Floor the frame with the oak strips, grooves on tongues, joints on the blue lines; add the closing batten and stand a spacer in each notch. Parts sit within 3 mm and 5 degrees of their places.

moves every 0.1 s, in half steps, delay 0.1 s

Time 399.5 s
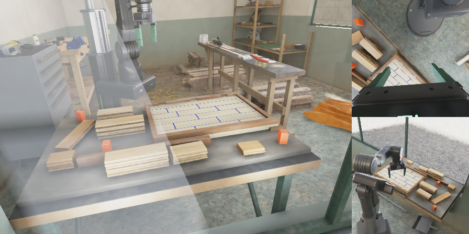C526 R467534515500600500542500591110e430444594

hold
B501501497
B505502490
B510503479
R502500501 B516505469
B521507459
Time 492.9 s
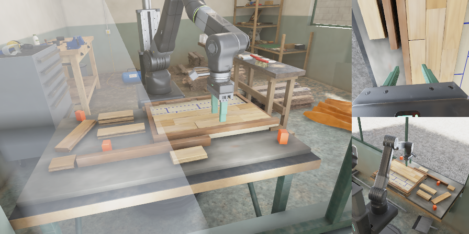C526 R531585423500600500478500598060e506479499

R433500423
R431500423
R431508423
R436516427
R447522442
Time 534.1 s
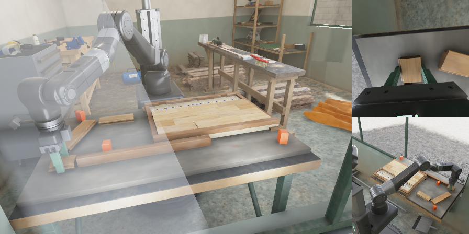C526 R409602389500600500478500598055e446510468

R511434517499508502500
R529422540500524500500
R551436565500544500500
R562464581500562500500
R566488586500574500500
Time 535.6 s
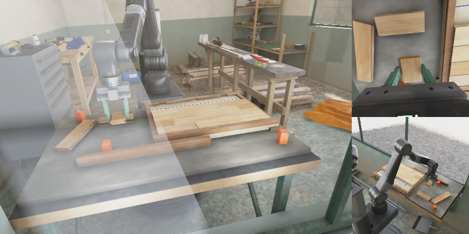C526 R445587436500600500599500512055e466469502

R549498563501580498500
R550498566500578500500
R550498569500578500500
R552498570500580500500
R554498574501580498500
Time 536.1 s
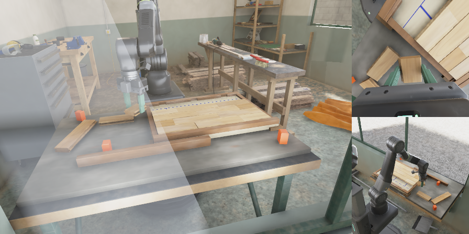C526 R458587453500600500582500443055e472462515

R560500580501578498500
R566504586500578500500
R562510584500568500500
R550514569499550497500
R533512545499530497500
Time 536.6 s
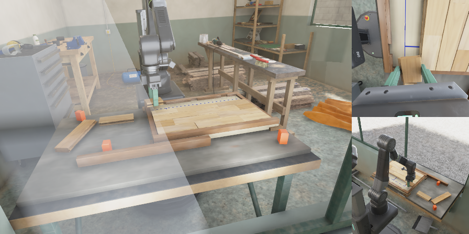C526 R474589474499600500530500405055e478457529

R514506519
hold
hold
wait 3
R500500500
hold
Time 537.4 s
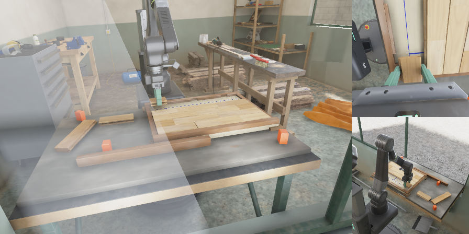C526 R477590477500600500521499402055e479456532

hold
hold
R500512500
R500524500502500501500
R499528502
R497526501
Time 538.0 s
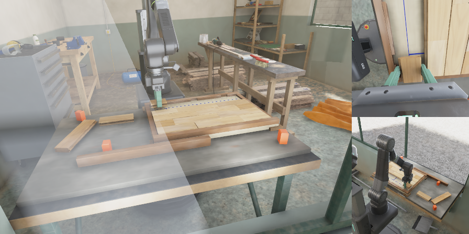C526 R477593477500600500521500402055e480457529

R497520501
R497514501500500500510
R499506502500500500505
hold
hold
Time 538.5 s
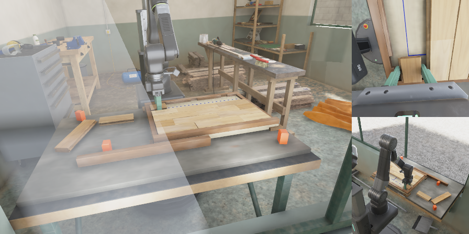C526 R476597477500600500521500402055e481459524

R499498504497500501500
R499488504489500498500
R500476500482500495500
R499478497482500495500
R502486494485500497500
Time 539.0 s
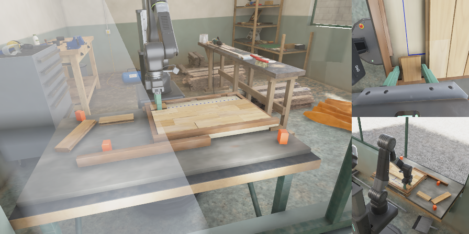C526 R476595477502600493521493403060e479457529

R505496477
R508500462
R507502464
R505500477
hold
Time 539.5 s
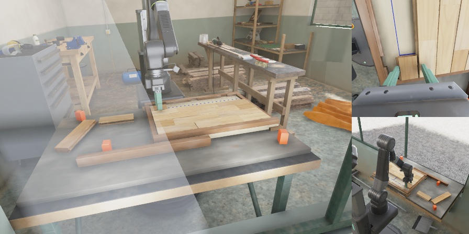C526 R478594471503599487521487403060e480457528

R501498496
hold
hold
R501488503
R496476509
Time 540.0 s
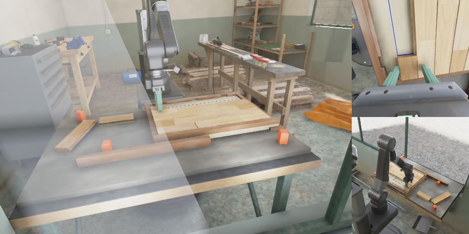C526 R478594470503599487521487403061e480458527

R484466506
R465464499498500499512
R434472488503502499500
R405482481504502501500
R390494478508502503500
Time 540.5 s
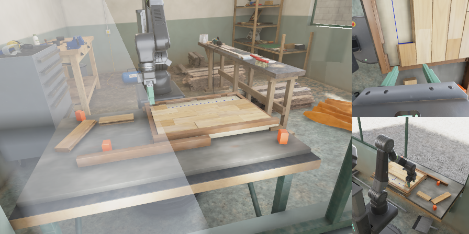C526 R468586469503599488520487403072e475455534

R388500481512502503500
R389508480514502504500
R393516480512502503500
R414524485509500504500
R439528491507500504500
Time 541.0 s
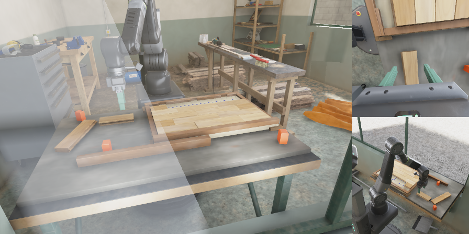C526 R439588464501600498519497402072e465459523

R469518496
hold
R501500503500500500500
R502500501
hold
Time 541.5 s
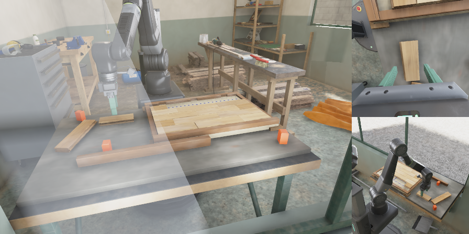C526 R433591463500600500519500402072e461462516

R502502501
R502522501
R502544501
R502550501
R501542503
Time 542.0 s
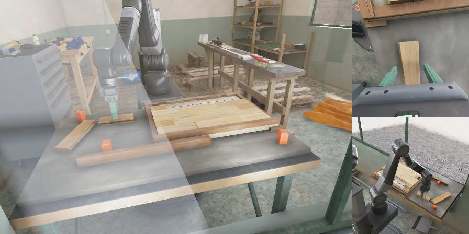C526 R433597463500600500519500402072e460464512

R501526503
R502514501
hold
hold
R501498503500500500460
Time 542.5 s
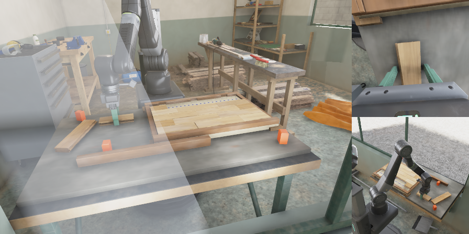C526 R433602463500600500519500402072e459467507

R501500503500500500460
R501500503500500500460
hold
R500498500499500502460
R500498500499500502490
R502494501500500500490
R503474502500500500490
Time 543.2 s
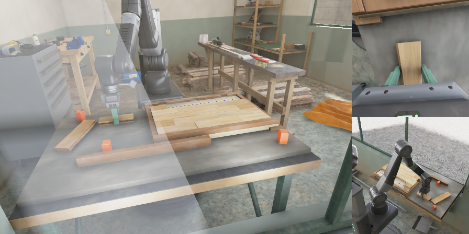C526 R433603463500600500519500402055e459467507

R509450504
R534432510
R561430516
R586450523
R600474527
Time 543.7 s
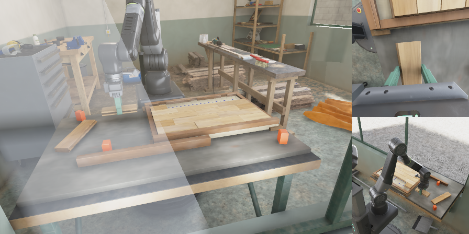C526 R440590464499600500519500402055e465461519

R606490529501498498500
R606496529
R606500531
R605500533
R605500533
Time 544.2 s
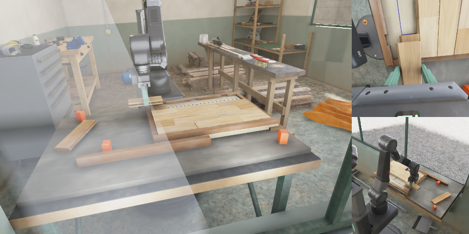C526 R467587471499600500520500402055e475457530

R605502533498498499500
R605506533
R601508533
R584512529501500498500
R562514522
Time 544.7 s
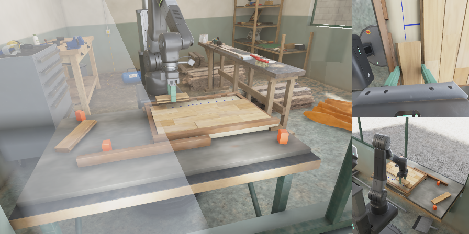C526 R494588480499600499521500402055e484456536

R533510512
R511504505
hold
hold
R498512499
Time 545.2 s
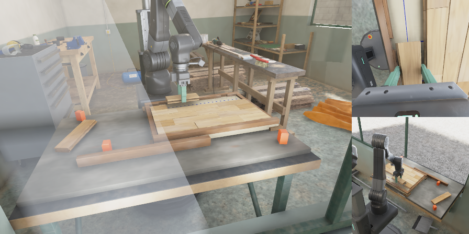C526 R503590483500600500521500402055e488456535

R497526498
R496530499
R494526501
R494518501
R497512501500500500510
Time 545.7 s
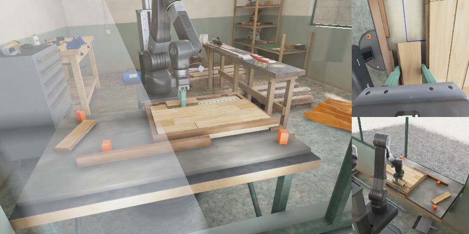C526 R502596483500600500521500402055e491458530

R500506500500500500504
hold
hold
R499498502498500499500
R499486502489500498500
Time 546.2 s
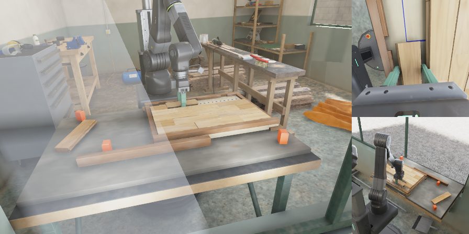C526 R502597482500600500521500402059e492459528

R499476502482500495500
R500476500482498495500
R500486493486498496500
R504496476491500499500
R506500461
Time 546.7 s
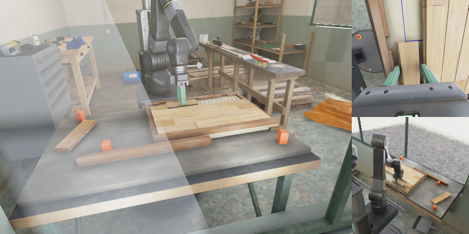C526 R502593481503599487521487403059e488456536

R510502463
R505500477
R501500491
hold
R500498493498500499500
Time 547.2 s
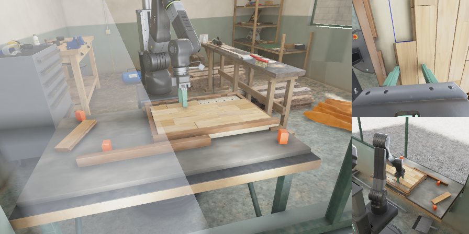C526 R503594476503599487521487403060e490458532

hold
hold
R499488502
R494476506
R479464498497496501500
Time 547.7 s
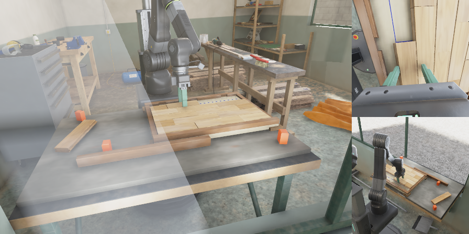C526 R503592476503599487521487403059e489457532

R458462487499492502513
R424470470501482503500
R394484457504470505500
R381496451508462505500
R379500452512458508500
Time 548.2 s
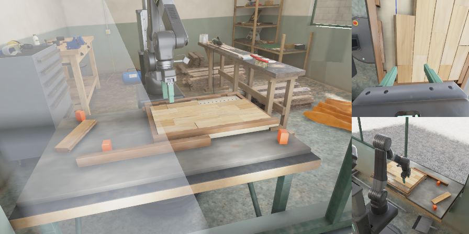C526 R485585469503599489537488408072e481455536

R377500450512454508500
R377500450512450508500
R377502450508448505500
R378502449507446504500
R378500449503446502500
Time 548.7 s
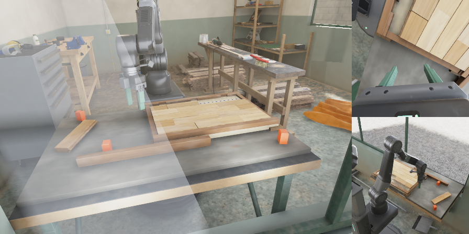C526 R453585456501600499573498432072e471460520

R378500449501448503500
R378500449499452502500
R379502447499454502500
R381508448499458502500
R386516452501464503500
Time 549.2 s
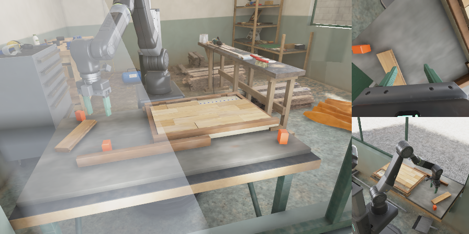C526 R421586442501600500596499471072e457468506

R407522460501474503500
R435526472499484502500
R468518486499492502500
R491506496
hold
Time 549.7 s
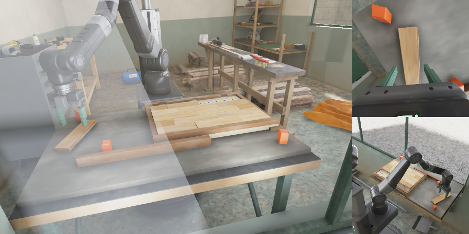C526 R402591434500600501599500488072e445478496

hold
hold
hold
R502496504
hold
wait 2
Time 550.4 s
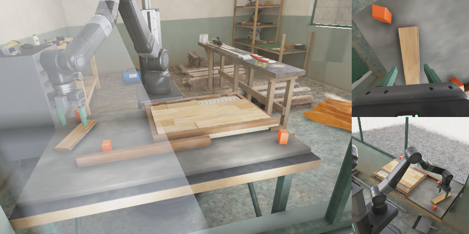C526 R402591434500600500599500488072e445478496

R505524503
R507546504498500499500
R507552504
R504542505
R503526502500500500500
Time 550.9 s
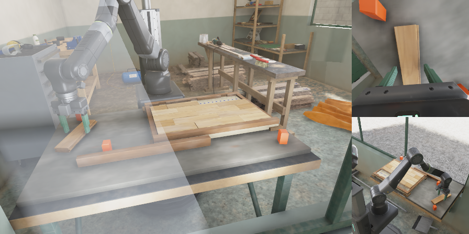C526 R403600434500600500599500488072e444480493

R502514501500500500460
R502504501500500500460
R502500504500500500460
R501498503500500500460
R501498503500500500490
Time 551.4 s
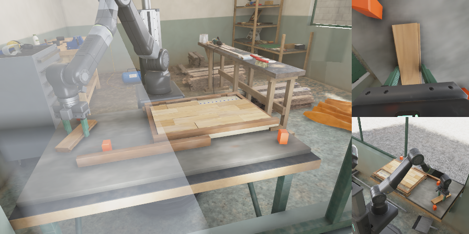C526 R404603434500600500599500488056e443482491

R501498503500500500490
R503492502500500500490
R505468503
R514442504500498500500
R543426514499490502500
R579428525500482500500
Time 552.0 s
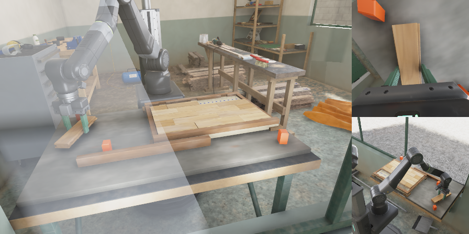C526 R405597435501600500599499489055e445479494

R605450533500472500500
R617478536500466500500
R622494540500460500500
R621496541500456500500
R620498543501454498500
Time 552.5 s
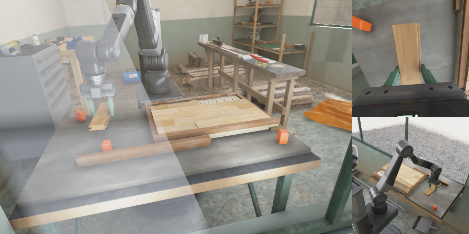C526 R431587443500600500599500515055e460467506

R621498546501452498500
R621498546500448500500
R620498547498446499500
R620498547499444497500
R617496548501444498500
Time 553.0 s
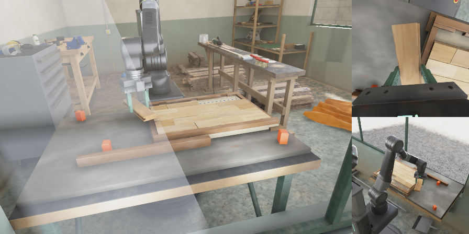C526 R463587454499600500582501557055e474461517

R619498549501444498500
R619498549500444500500
R616498552500444500500
R615498554501446498500
R615498554499448497500
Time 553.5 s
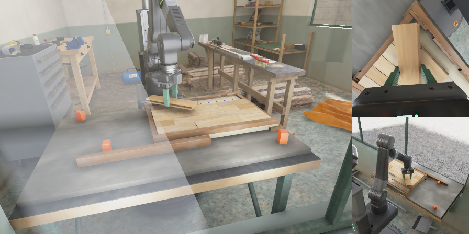C526 R494587467499600500543501590055e486458528

R617498555501450498500
R616498557501452498500
R616500557501456498500
R613502557501462498500
R610506555501466498500
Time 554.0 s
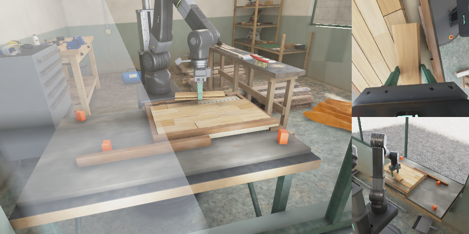C526 R525587482500600500499500600055e496458535

R591512548501474498500
R567514537501484498500
R537510520499492497500
hold
hold
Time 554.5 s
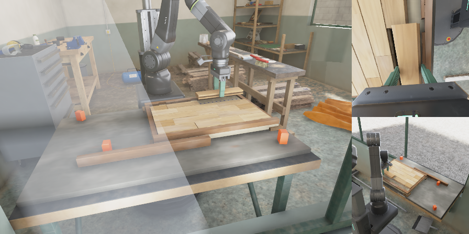C526 R545589493500600500479500598055e506460538

hold
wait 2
R496498499
hold
hold
R498498499
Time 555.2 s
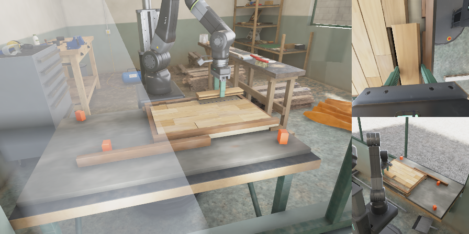C526 R545590492501600500479500598055e506460538

hold
hold
R497514501
R497530501502500501500
R496532499
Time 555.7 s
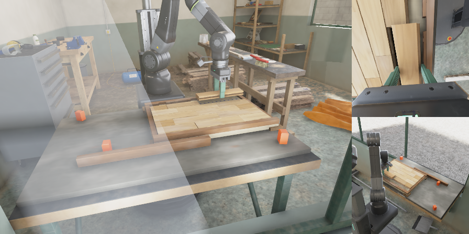C526 R545592492500600500479500598055e506461537

R494526498
R494518498
R497512501498500499510
R499506502500500500504
R499500502500500500500
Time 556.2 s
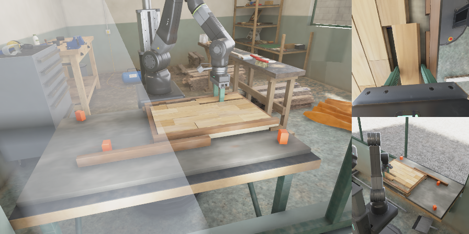C526 R545598492500600500479500598056e511463534

R497500501
R496498502497500501500
R498486503489500498500
R499474502482500495500
R498476499482500495500
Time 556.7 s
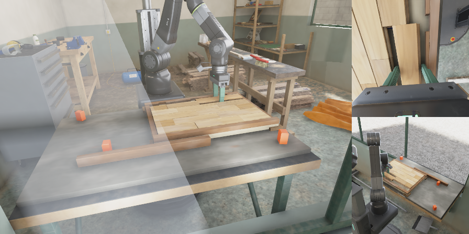C526 R545596492501600495479505598059e510463535

R500486493485500497500
R505494474
R506500461
R505502463
R504500476
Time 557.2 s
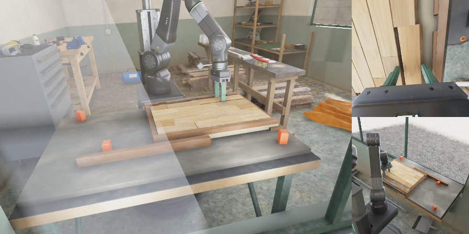C526 R546594486502599487479513597060e508461537

hold
R501498496498500499500
hold
hold
R499488502
R496476507
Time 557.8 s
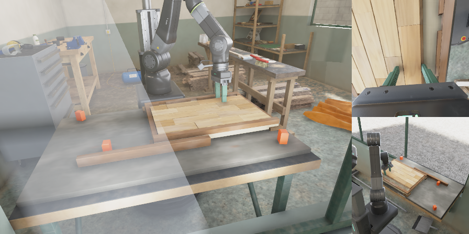C526 R546593485502599487479513597060e509462535

R487464498
R473460482500500500479
R449468457
R428480438504500501500
R416492431509500501500
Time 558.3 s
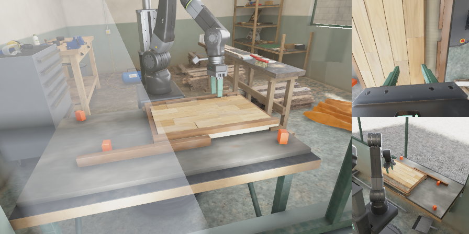C526 R538585479503599487479513597059e501459538

R415498430512500503500
R416500428511500505500
R416500428511500505500
R415498430509500504500
R416498428506500502500
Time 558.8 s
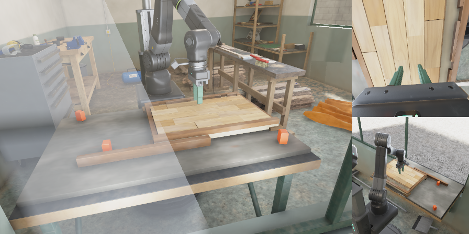C526 R516585460501600498479502598038e495461526

R416500428
R416500428
R417498426
R418498427
R418500427
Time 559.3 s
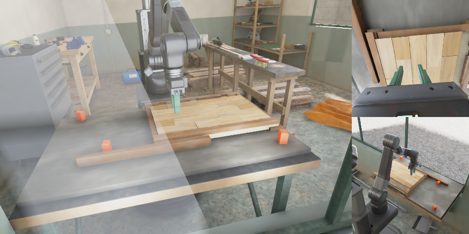C526 R494585441501600500478500598038e488465512

R417500429
R416498428
R416498428
R418498427
R418498427499502502500
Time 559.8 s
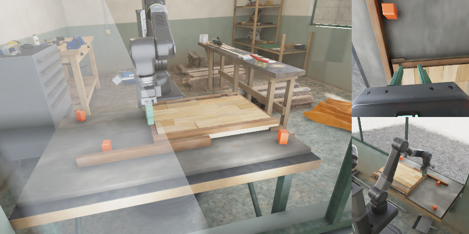C526 R472585421501600500479500598038e480472498

R418498427
R418500427
R418504427
R421508431
R435512443
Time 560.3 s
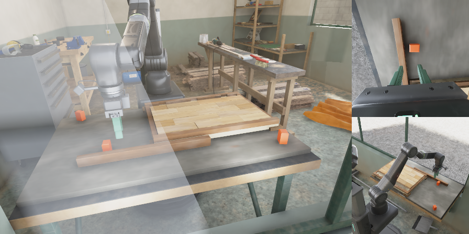C526 R450585401500600500479500598038e470484484

R453514459
R475508479
hold
hold
hold
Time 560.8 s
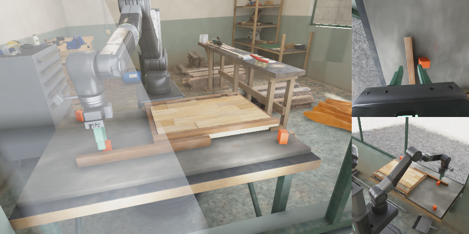C526 R441588394500600500479500598038e464493476

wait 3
R503498502
hold
R502498504
hold
hold
